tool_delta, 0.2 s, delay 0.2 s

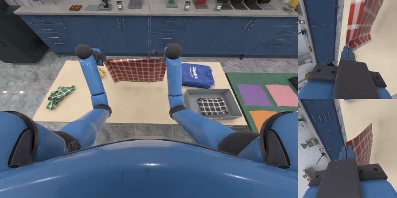R 120 479 575, 1 73 68, -1 68 -73, 6. L -321 502 584, 1 76 65, -2 65 -76, 3. Base. Head 0 62. Camera 867, 0 88 47, 100 0 0

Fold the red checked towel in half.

R500501499500500500494 L500501499500500500502 B500500500
